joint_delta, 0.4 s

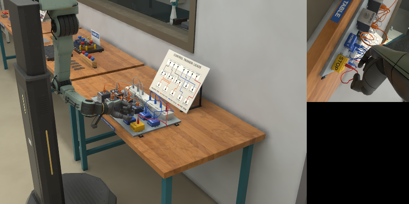R joints 88 -25 121 74 -86 -165, 325 -254 100, 71 -64 -30, 66 75 -5, 11, tips 23 35 129, 23 78 130, 8 52 90, -13 49 80. Torso joints 616. Base. Camera -574 -1835 1078, 49 75 -44, 84 -54 1

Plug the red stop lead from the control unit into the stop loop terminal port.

R556519595511417594499t500500500i500500500m499500500r500499500 B500500500
